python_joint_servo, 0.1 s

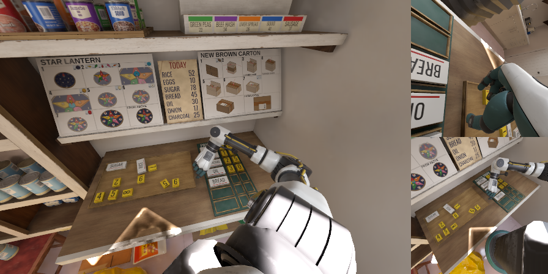R joints 1 58 104 102 -86 -111, 373 -344 67, 37 21 -90, -44 90 2, 31, tips 15 15 124, 15 79 126, 6 44 74, -10 40 65, -22 39 58. Torso joints 448. Base. Head -45 40. Camera 51 -66 660, 54 -54 -65, -71 -71 0
arm.servo_j([0.016, 1.008, 1.810, 1.776, -1.500, -1.946])
arm.gripper.move(0.031)
arm.move_thumb(0.015, 0.015, 0.124)
arm.move_index(0.015, 0.079, 0.126)
arm.move_middle(0.006, 0.044, 0.074)
arm.move_ring(-0.010, 0.040, 0.065)
arm.move_little(-0.022, 0.039, 0.058)
torso.move(0.448)
base.move(0.000, 0.000, 0.000)
head.move(-0.785, 0.699)

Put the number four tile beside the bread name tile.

arm.servo_j([0.068, 0.902, 1.845, 1.618, -1.447, -1.721])
arm.move_index(0.015, 0.078, 0.126)
arm.move_middle(0.006, 0.043, 0.074)
arm.move_little(-0.022, 0.040, 0.058)
